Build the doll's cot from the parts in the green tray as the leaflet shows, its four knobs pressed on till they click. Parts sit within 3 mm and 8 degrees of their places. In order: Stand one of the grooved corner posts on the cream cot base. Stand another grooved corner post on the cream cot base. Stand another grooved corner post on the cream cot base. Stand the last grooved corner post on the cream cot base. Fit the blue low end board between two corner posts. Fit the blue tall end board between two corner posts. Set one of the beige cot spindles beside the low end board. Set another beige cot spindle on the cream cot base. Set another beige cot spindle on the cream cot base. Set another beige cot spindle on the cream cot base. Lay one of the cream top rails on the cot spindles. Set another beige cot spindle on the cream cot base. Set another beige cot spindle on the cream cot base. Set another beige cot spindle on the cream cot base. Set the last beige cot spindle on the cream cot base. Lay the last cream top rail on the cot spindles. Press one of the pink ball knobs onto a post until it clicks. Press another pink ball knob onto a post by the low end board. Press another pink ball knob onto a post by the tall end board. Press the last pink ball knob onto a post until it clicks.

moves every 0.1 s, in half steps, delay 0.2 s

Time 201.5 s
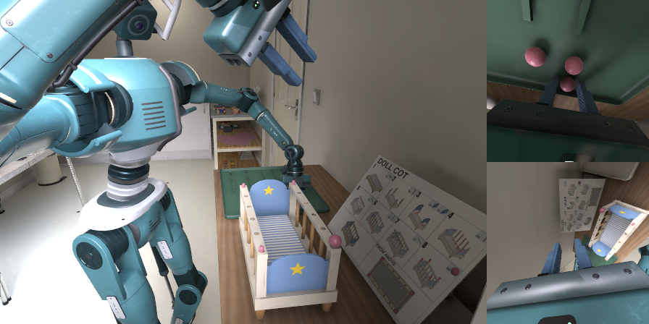C521 R520504348565560546448580470026e432520304 L549638488503595470599501514033e501540541

hold
L500496500
L500480500
L500460500
L500434500
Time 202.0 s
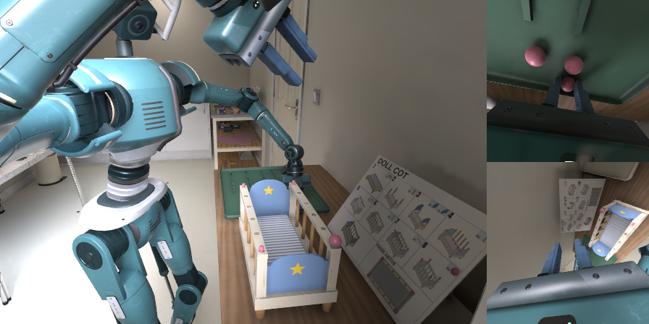C521 R520504348565560546448580470026e432520304 L549637488503595470599501514026e501539542

L500412500
L500400500
L498396496
L493398482
L487404466
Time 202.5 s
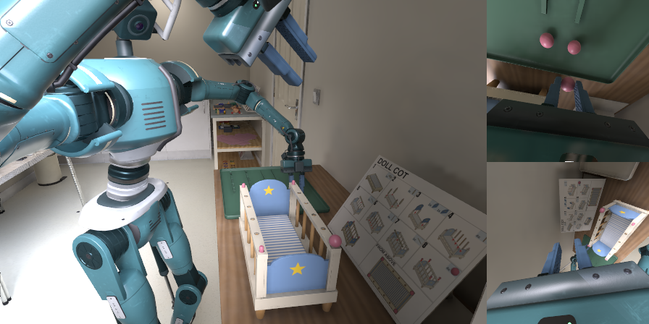C521 R520504348565560546448580470026e432520304 L550616488504595471599500514026e496530548

L482416443e510468494
L477428427
L473438415
L471446411
L469454407
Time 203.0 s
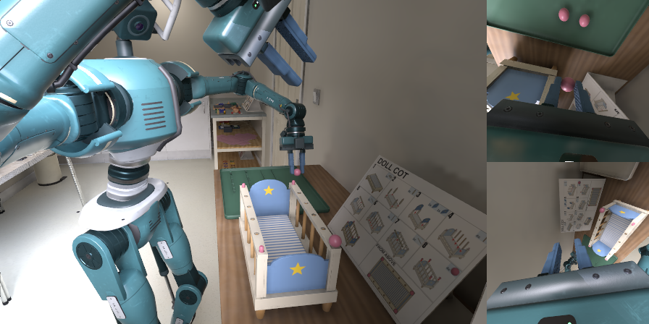C521 R520504348565560546448580470026e432520304 L546595477504596471599500514026e497523548

L469460405
L467468401e542480445
L468476399498500500500e544476432
L466484399
L466488399
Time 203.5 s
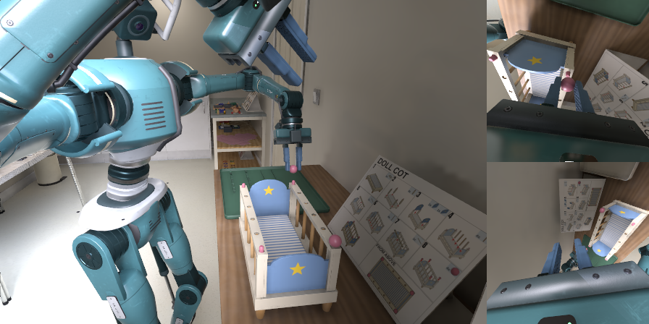C521 R520504348565560546448580470026e432520304 L537583449504596471599501514026e510517532

L466492399
L466496399
L466500399
L466504397
L466504397e516498400
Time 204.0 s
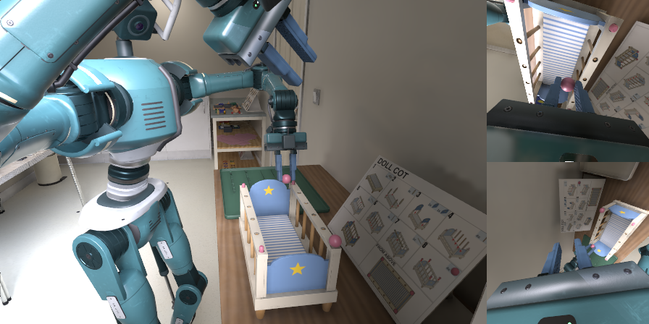C521 R520504348565560546448580470026e432520304 L528580422504595470599500514026e519516509

L466504397e508494398
L468504399
L466504399
L466504397
L466504399
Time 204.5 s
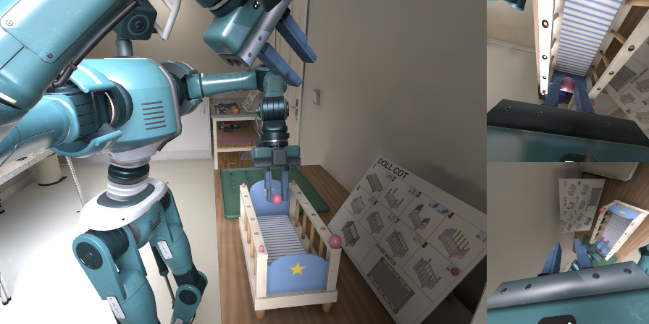C521 R520504348565560546448580470026e432520304 L520581397504595470599501514026e521515487

L469508407
L473514419
L484524449
L495528480
L500520498
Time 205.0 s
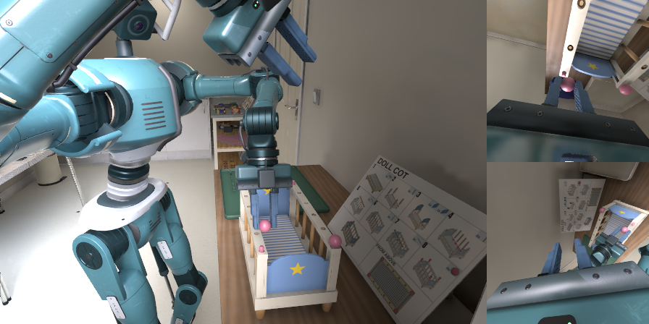C521 R520504348565560546448580470026e432520304 L511584372503595470599501514026e515519462

hold
hold
hold
hold
L502508502
L500516502
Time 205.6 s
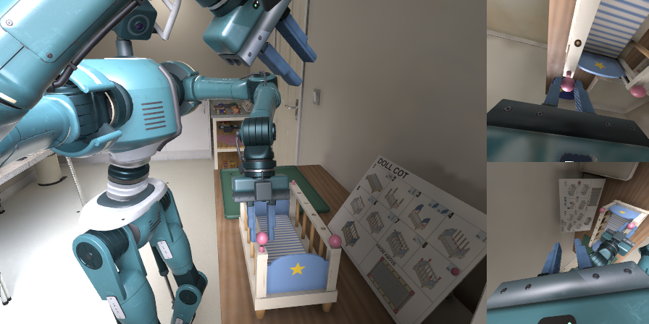C521 R520504348565560546448580470026e432520304 L510587369504595470599501514026e514521459

L500520500
L500518500
L500520500
L500520500
L500520500
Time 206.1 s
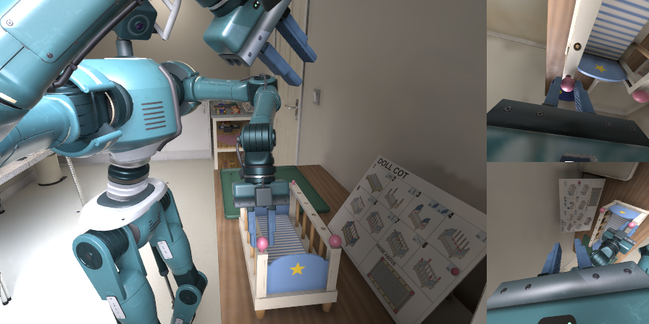C521 R520504348565560546448580470026e432520304 L510592369504595470599501514026e514524459

L500524502
hold
hold
L502514502
L502504502
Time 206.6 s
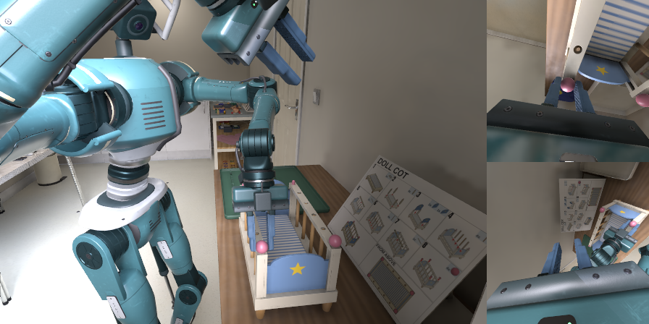C521 R520503348565560546448580470026e432520304 L510593369504595468599500514026e514524459

L502496502
L500490502
L500490500
hold
hold
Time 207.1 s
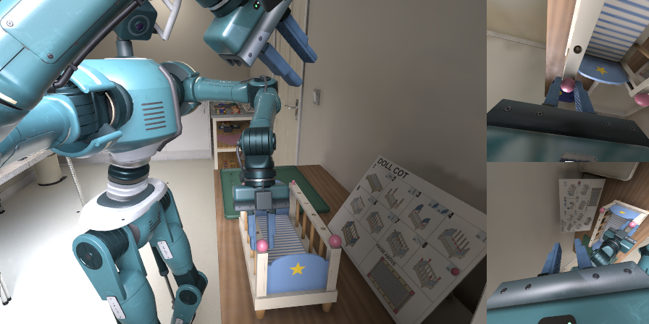C521 R520504348565560546448580470026e432520304 L510592369504595470599501514026e514524459

hold
hold
L500502500
L502506500500500500511
hold
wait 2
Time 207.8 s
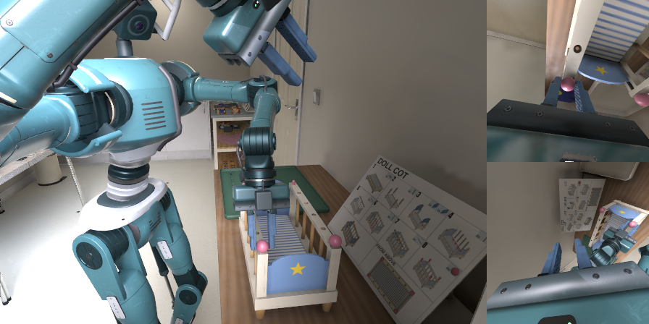C521 R520504348565560546448580470026e432520304 L511593369503595470599501514032e514524459

L500498500
L500480500
L500460502
L502442512
L505436528502502500500
L512458562506508500500
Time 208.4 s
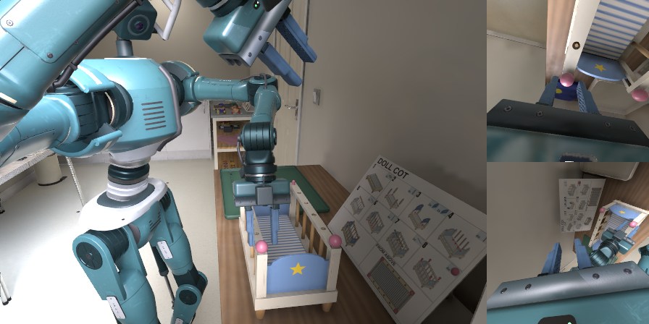C521 R520504348565560546448580470026e432520304 L511589369504595470599501514037e514522459

L519486593506510500500e523474579
L522502611506512498500e523482593
L522504615508512498500
L520504613508512500500
L522502613508512500500
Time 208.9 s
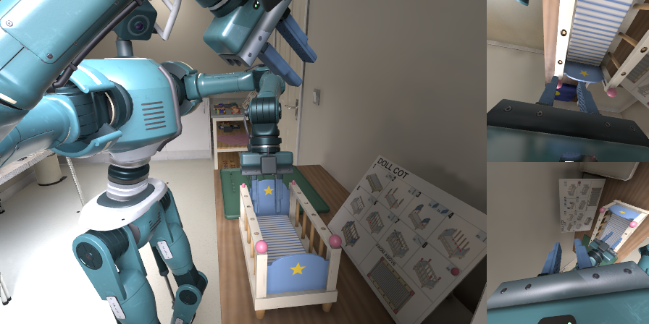C521 R520504348565560547448580470026e432520304 L514580387503596473600499507037e519514476

L522502613508512500500
L522504613508510500500
L522506613508510500500
L522506611508512498500
L520512611510512498500e473498589
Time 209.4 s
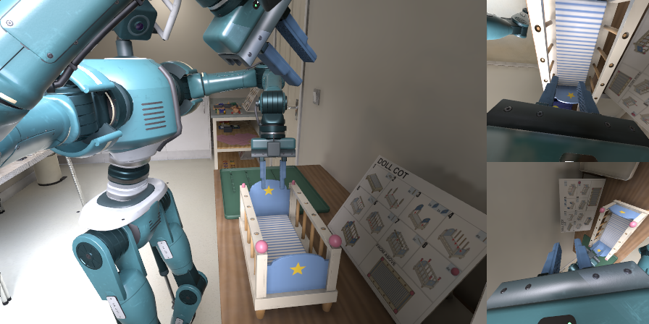C521 R520504348565560547448580470026e432520304 L521580420501598479600499496037e519514508

L520518611510512500500e469502581
L520526609508512500500e465512579
L520534607508512500500e461514577
L520542605508512498500
L521550599508512498500
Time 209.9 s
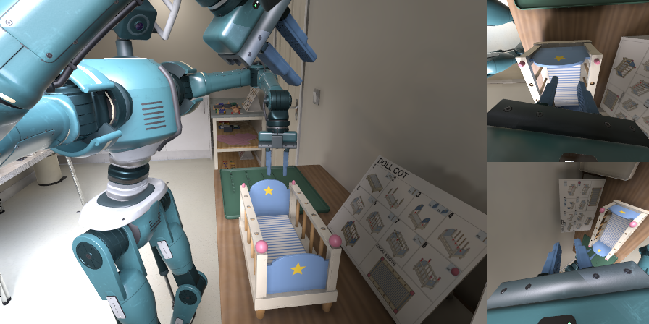C521 R520504348565560547448580470026e432520304 L525584447500599486599498486037e512515527

L519560595510512500500
L519568589510512500500
L517576583508512498500
L515580577506512498500
L513582575508510498500e483522517
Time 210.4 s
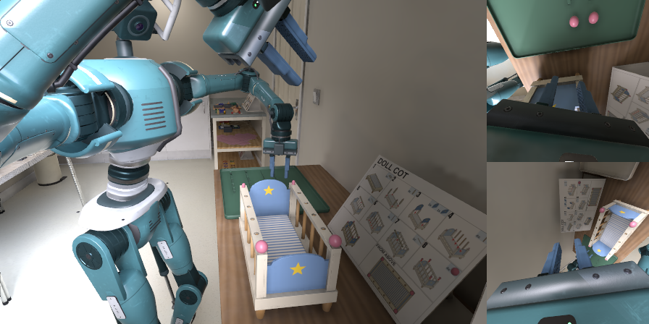C521 R520504348565560546448580470026e432520304 L531600475498600494596500473037e501523544

L513582575508510498500e488518512
L514582567506510498500
L510578554504508500500
L507562530504504500500
L504544510502502498500
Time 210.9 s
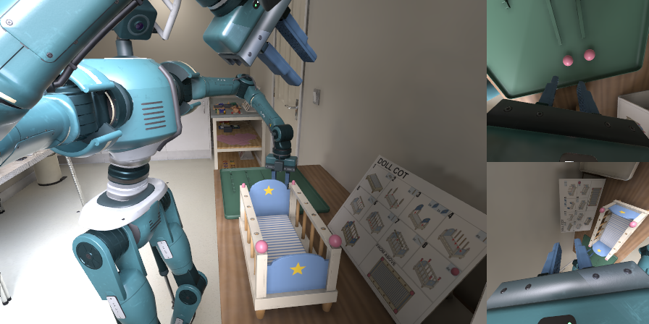C521 R520504348565560546448580470026e432520304 L534623494499600500593501464037e498529546

L500522500
hold
hold
hold
hold
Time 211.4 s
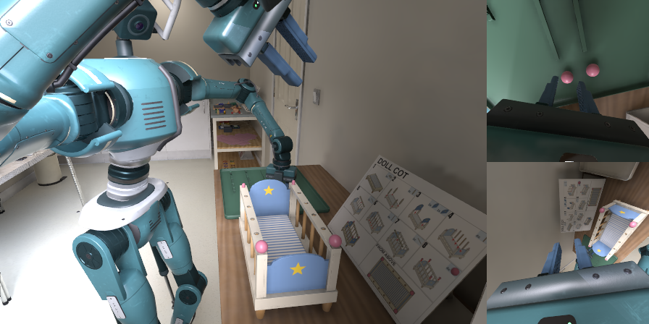C521 R520504348565560546448580470026e432520304 L535630497499600501593501462037e499531545

L500512500
L500526502
L498530502500500502500
L498528500
L500524500
L500520500
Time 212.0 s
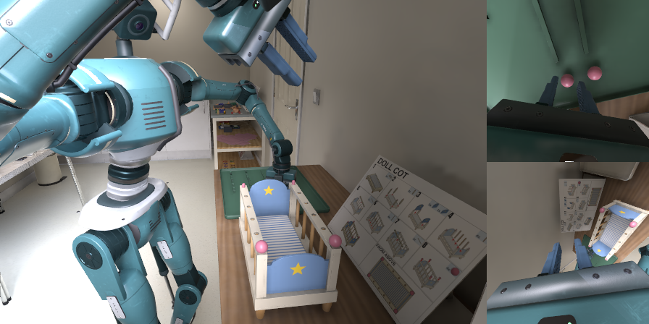C521 R520504348565560546448580470026e432520304 L535635497499600501593502463037e501534543

L500512500
hold
hold
L500500500500500500463
hold
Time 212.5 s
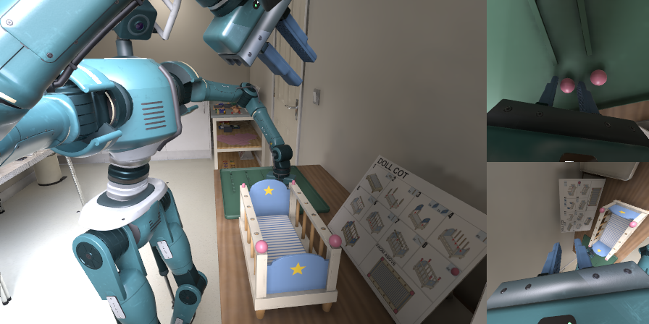C521 R520504348565560546448580470026e432520304 L535639497499600501593502463037e501535542

hold
hold
L500496500
L500480500
L500460498
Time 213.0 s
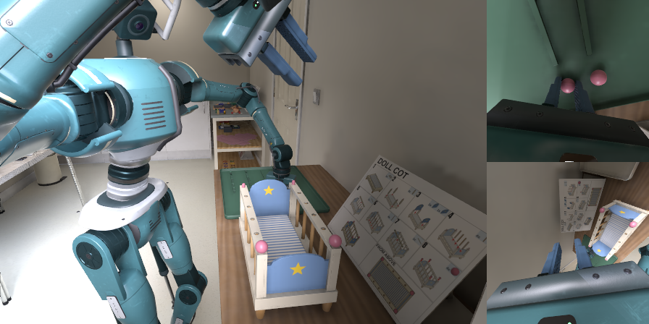C521 R520504348565560546448580470026e432520304 L535639497499600501593502463025e501535542

L503436484e496470510
L503422468e500464506
L506418446500500500500e512470490
L506420432e523476477
L507422424e529472469
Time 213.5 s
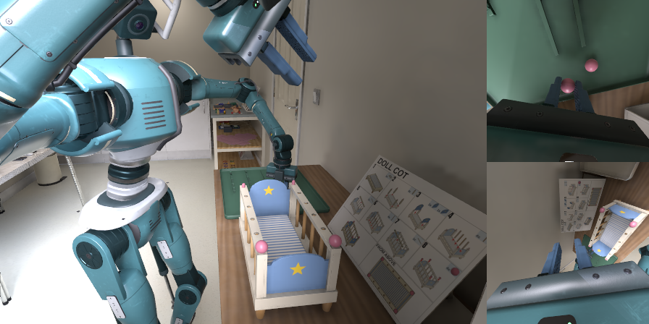C521 R520504348565560546448580470026e432520304 L535624492499600501593501463025e501528544

L507422422e531472465
L509422422e531472459
L509422422e532470453
L509424422e532466447
L509424422
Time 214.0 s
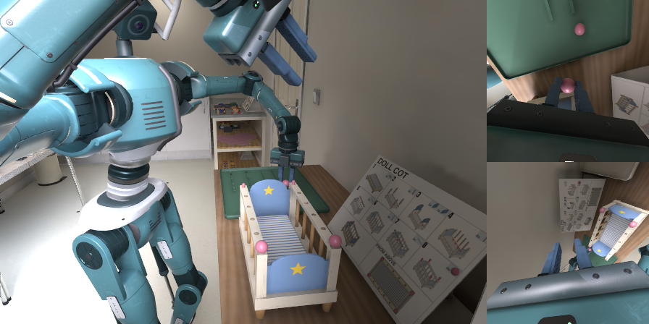C521 R520504348565560546448580470026e432520304 L537605474499600501593501463025e507523536

L509428424
L506442434
L503478458
L503510480
L500518496
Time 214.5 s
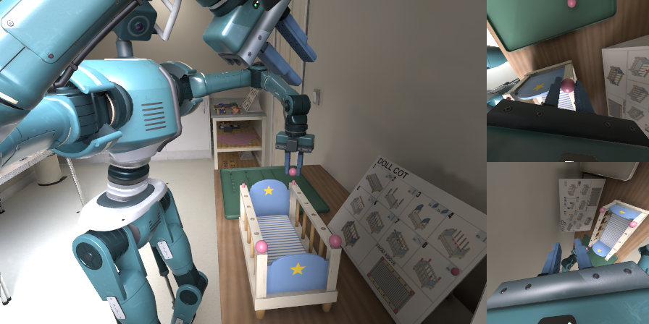C521 R520504348565560546448580470026e432521304 L539585453499600501593501463025e515514521

L500508500
hold
hold
hold
L500508500
L500516500
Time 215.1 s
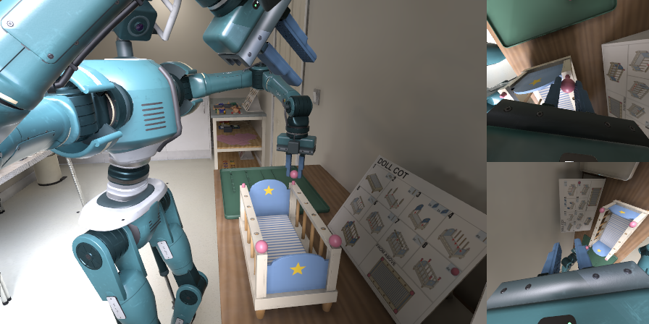C521 R520504348565560546448580470026e432521304 L539588452499600500593501463025e516515520

L500518500
L500516500500500498500
L500516500
L498516500
L500516500
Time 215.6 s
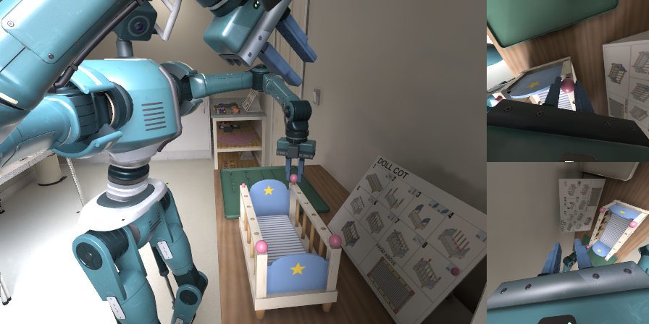C521 R520504348565560546448580470026e432521304 L539592452500600501593501463025e516517520

L500518500
L500520500
L500526502
L500526502
hold
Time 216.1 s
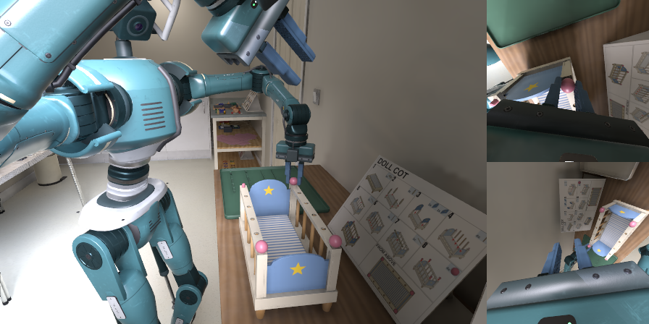C521 R520503348565560546448580470026e432521304 L539594451500600500593500463025e516519519

L498512502
L498504502
L500496502
L500490502
L500488500
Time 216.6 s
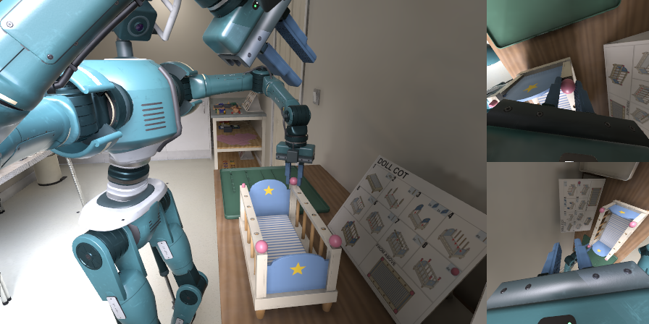C521 R520504348565560546448580470026e432521304 L539595452500600500593500463025e516519519

hold
L500498500
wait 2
L500502500
L502504498500500500512
L502504498
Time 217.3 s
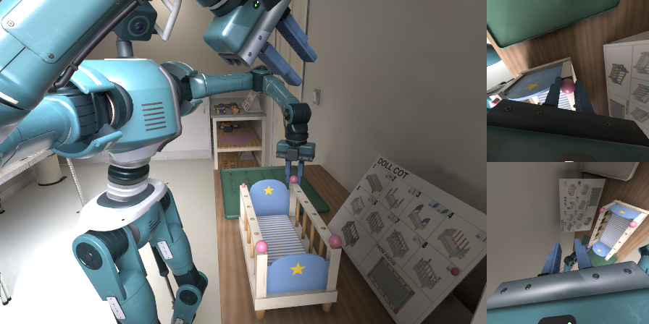C521 R520504348565560546448580470026e432521304 L539593452500600500593500463025e516518520

hold
hold
L500498500
L500484500
L500464502
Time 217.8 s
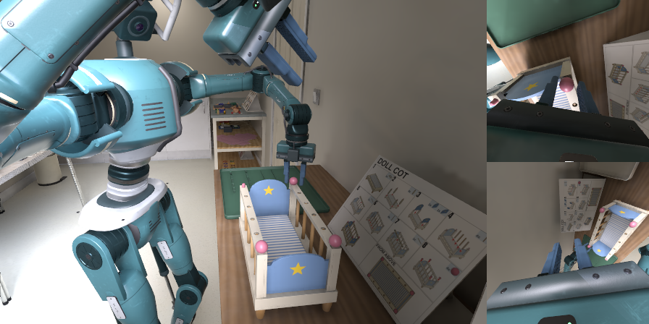C521 R520504348565560546448580470026e432521304 L540594451500600500593500463037e516518519

L502448508
L503452518500502500500
L509492540500506500500e485494533
L512542562500510500500e483510539
L513568575500512500500e478526547
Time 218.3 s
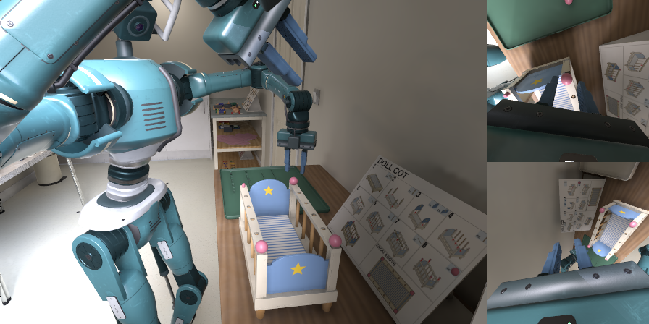C521 R520504348565560546448580470026e432520304 L541585456500600500592500461037e514515524

L513572577500512500500
L515570577500512500500
L515570575500512500500
L515570575502512500500
L513568575502512500500
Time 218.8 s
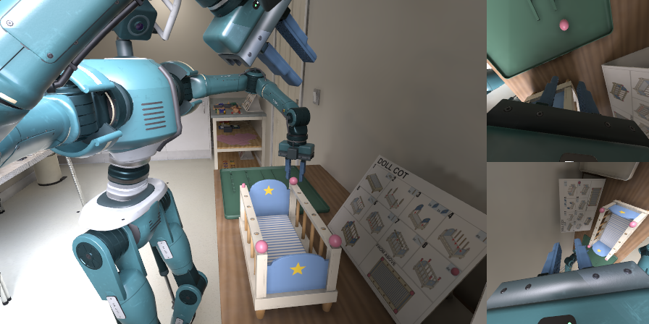C521 R520504348565560546448580470026e432520304 L544601474500600500588500452037e509521534

L515568577500512500500
L513570575500512500500
L512570564500510500500
L510566548500508500500e498520500
L507552526
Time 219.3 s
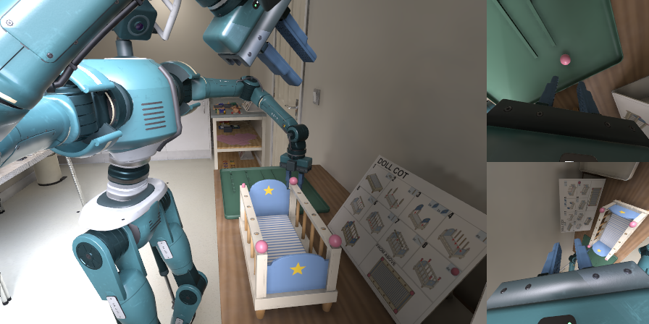C521 R520504348565560546448580470026e432520304 L548622495499600501581501442037e503530541

L502536508
L500520500
hold
hold
hold
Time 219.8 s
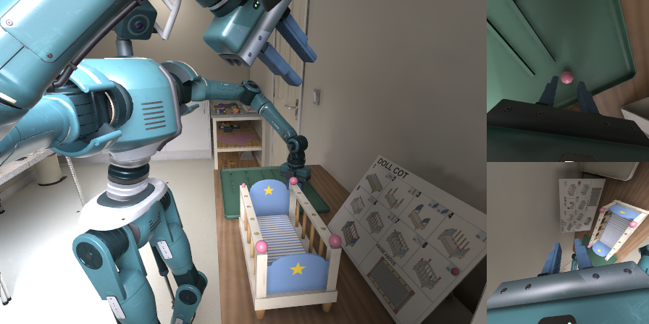C521 R520504348565560546448580470026e432520304 L549631498499600501580501440037e504533540

hold
L498512500
L500524500
L500530500
L500526500
L498524500500502500500
L500520500
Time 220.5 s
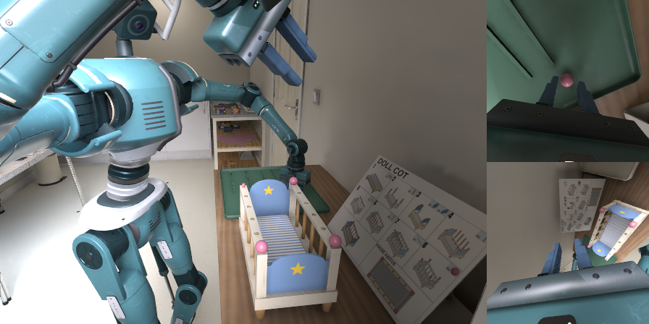C521 R520504348565560546448580470026e432520304 L549634499499600501580501440037e505535538

L500512500
hold
L500500500
L500500500500500500463
hold
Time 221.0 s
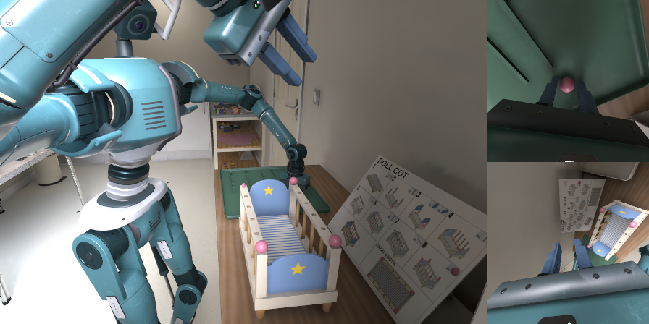C521 R520504348565560546448580470026e432520304 L548639499499600501580501440037e505537537

hold
hold
L500496500
L500480500
L498462498
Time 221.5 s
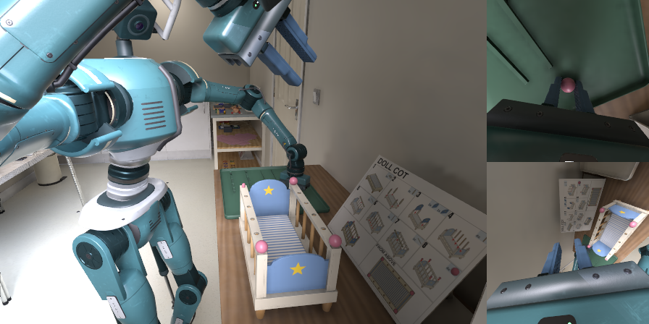C521 R520504348565560546448580470026e432520304 L548639499499600501580501440026e505537537

L488442488
L475430473
L458430454
L444438440e500470504
L438442436
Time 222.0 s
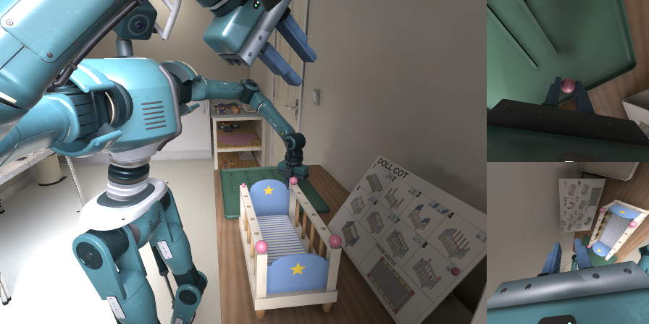C521 R520504348565560546448580470026e432520304 L545625495499600501580501440026e503532541

L438444434
L438444434
L438444432
L438444434
L438444434
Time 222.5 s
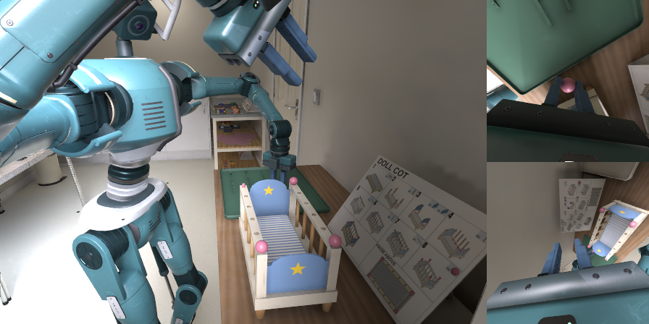C521 R520504348565560546448580470026e432520304 L527608475500600501580501440026e504524540

L438444434e527472459
L438444434
L438442434500500500500
L438444434
L440450436
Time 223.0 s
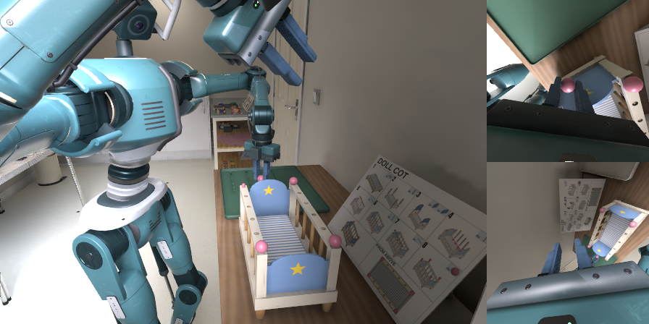C521 R520504348565560546448580470026e432520304 L511593458500600501580500440026e511518529

L446462444
L467492465
L487518486
L498520496
hold
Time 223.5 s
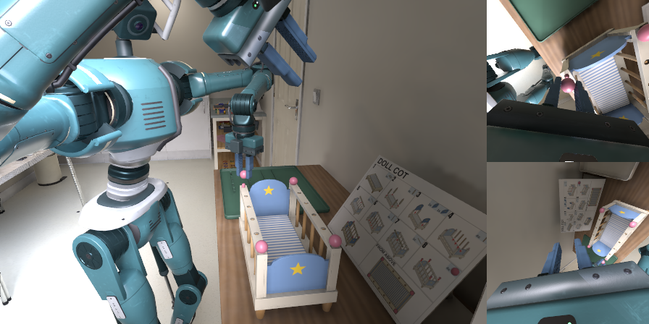C521 R520504348565560546448580470026e432520304 L500586446500600501580500440026e517514517

hold
hold
L500500502
hold
hold
hold
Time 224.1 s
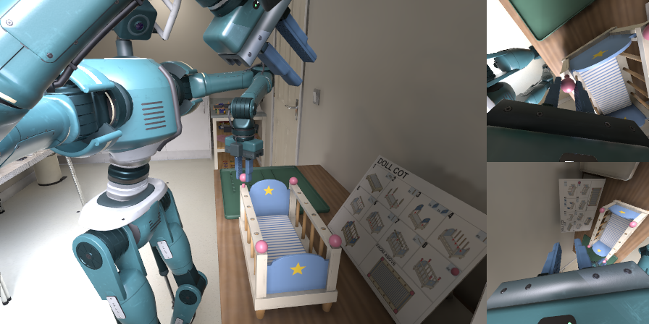C521 R520504348565560546448580470026e432520304 L500588446500600500580500440026e517516516

L500504500
L500508502
L498512502
L498512502
L498514500
L500516500
